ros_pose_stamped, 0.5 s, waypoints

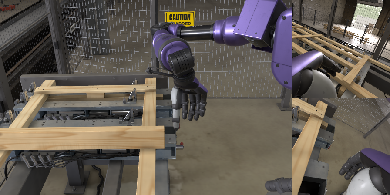R 354 -521 854, 19 9 -98, -91 -35 -21, 115, tips 26 11 218, 37 153 219, 7 153 219, -22 154 213, -48 156 191. L 754 51 1042, 9 -77 -64, -100 -9 -4, 168, tips 26 18 216, 37 -182 218, 7 -183 219, -22 -184 213, -49 -181 180. Camera 1273 261 1615, -59 -66 -47, -73 68 -4
right_pose: {position: {x: 0.3539, y: -0.5211, z: 0.8537}, orientation: {x: -0.821, y: 0.561, z: -0.052, w: 0.090}}
right_gripper: {position: 0.1149}
right_thumb: {thumb_x: 0.0262, thumb_y: 0.0115, thumb_z: 0.2176}
right_index: {index_x: 0.0367, index_y: 0.1528, index_z: 0.2194}
right_middle: {middle_x: 0.0071, middle_y: 0.1525, middle_z: 0.2193}
right_ring: {ring_x: -0.0217, ring_y: 0.1538, ring_z: 0.2128}
right_little: {little_x: -0.0478, little_y: 0.1564, little_z: 0.1910}
left_pose: {position: {x: 0.7539, y: 0.0510, z: 1.0422}, orientation: {x: 0.661, y: -0.617, z: 0.326, w: 0.275}}
left_gripper: {position: 0.1680}
left_thumb: {thumb_x: 0.0262, thumb_y: 0.0185, thumb_z: 0.2162}
left_index: {index_x: 0.0369, index_y: -0.1823, index_z: 0.2183}
left_middle: {middle_x: 0.0070, middle_y: -0.1829, middle_z: 0.2193}
left_ring: {ring_x: -0.0219, ring_y: -0.1839, ring_z: 0.2128}
left_little: {little_x: -0.0491, little_y: -0.1808, little_z: 0.1800}

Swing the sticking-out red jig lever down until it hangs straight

right_pose: {position: {x: 0.3443, y: -0.4514, z: 0.7779}, orientation: {x: -0.841, y: 0.535, z: -0.073, w: 0.033}}
right_gripper: {position: 0.1153}
right_thumb: {thumb_x: 0.0263, thumb_y: 0.0112, thumb_z: 0.2176}
right_index: {index_x: 0.0367, index_y: 0.1530, index_z: 0.2194}
right_middle: {middle_x: 0.0071, middle_y: 0.1524, middle_z: 0.2193}
right_ring: {ring_x: -0.0218, ring_y: 0.1531, ring_z: 0.2128}
right_little: {little_x: -0.0481, little_y: 0.1572, little_z: 0.1908}
left_pose: {position: {x: 0.7540, y: 0.0510, z: 1.0421}, orientation: {x: 0.661, y: -0.618, z: 0.326, w: 0.275}}
